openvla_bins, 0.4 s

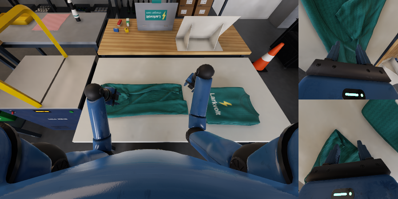R 273 -84 768, 2 22 98, 74 65 -16, 55. L -200 -5 714, 18 13 98, 16 -98 10, 50. Base. Head 0 60. Camera 736, 0 -50 -87

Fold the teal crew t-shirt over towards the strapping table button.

126 125 129 125 129 131 148 173 129 124 120 117 89 135 128 128 128 128 128
